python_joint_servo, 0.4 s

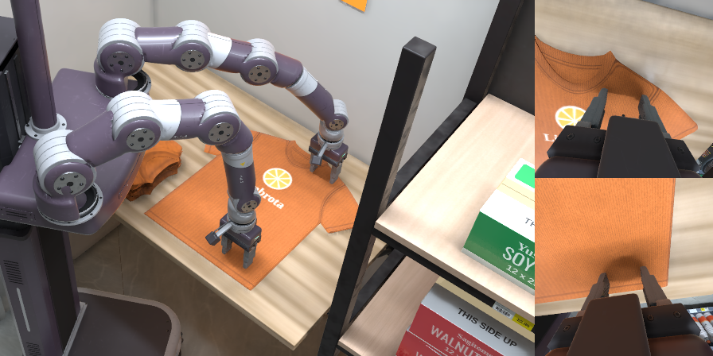R joints -30 61 26 83 -2 11 -30, 393 -2 28, -1 -1 -100, 88 -48 0, 57. L joints 15 88 6 42 -3 43 49, 578 334 30, 2 4 -100, 88 -47 0, 57. Torso joints 838. Base. Camera 509 -1125 1519, -4 68 -73, 98 16 9
right.servo_j([-0.515, 1.064, 0.456, 1.440, -0.027, 0.188, -0.532])
right.gripper.move(0.057)
left.servo_j([0.259, 1.527, 0.105, 0.734, -0.051, 0.746, 0.854])
left.gripper.move(0.057)
torso.move(0.838)
base.move(0.000, 0.000, 0.000)

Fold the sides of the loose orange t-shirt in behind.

right.servo_j([-0.513, 1.060, 0.456, 1.443, -0.027, 0.188, -0.534])
left.servo_j([0.255, 1.516, 0.113, 0.747, -0.052, 0.736, 0.858])
